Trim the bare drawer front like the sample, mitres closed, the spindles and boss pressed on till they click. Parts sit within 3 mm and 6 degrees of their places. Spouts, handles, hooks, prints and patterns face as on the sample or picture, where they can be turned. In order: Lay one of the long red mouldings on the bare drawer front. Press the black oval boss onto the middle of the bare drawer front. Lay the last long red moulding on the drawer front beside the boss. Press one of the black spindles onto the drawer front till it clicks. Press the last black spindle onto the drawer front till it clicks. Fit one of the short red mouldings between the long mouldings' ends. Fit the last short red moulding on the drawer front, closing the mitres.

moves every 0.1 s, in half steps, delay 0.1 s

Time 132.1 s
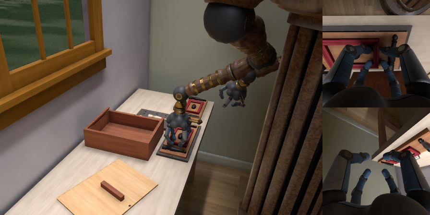C528 R617687629486582556419459541061t500460679i540500679m500540679r461500679e709570567 L532711545501600499544499410046t500533679i533500679m500467679r467500679e606579506

L494480494t500503500i502500500m500498500r497500500
L488456491502498499500t500508500i508500500m500492500r492500500
L475434485507492500500t500511500i512500500m500488500r488500500
L462424479515486502500t500509500
L456424473520480502500e514462508
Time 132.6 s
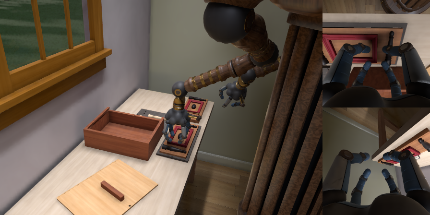C528 R617687629486582556419459541061t500460679i540500679m500540679r461500679e709570567 L528701544500600503548503412064t500542679i541500679m500459679r459500679e609573506

L459432473521478504500m500498500e511466507
L467452480515484502500e508478505
L478472487508492502500
L489486493
hold
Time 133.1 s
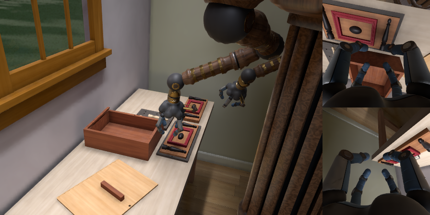C528 R617687629486582556419459541061t500460679i540500679m500540679r461500679e709570567 L520687539497599517559516421070t500545679i545500679m500455679r455500679e611568507

L499498498
hold
hold
hold
hold
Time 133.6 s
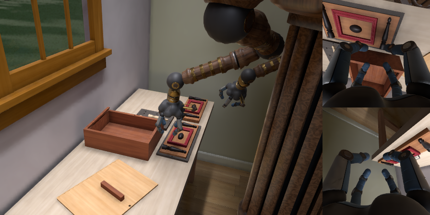C528 R617687629486582556419459541061t500460679i540500679m500540679r461500679e709570567 L520687539496599517559516421070t500545679i545500679m500455679r455500679e611568507

hold
hold
hold
hold
hold
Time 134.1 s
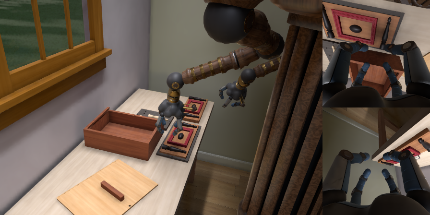C528 R617687629486582556419459541061t500460679i540500679m500540679r461500679e709570567 L520687539496599517559516420070t500545679i545500679m500455679r455500679e611568507

done
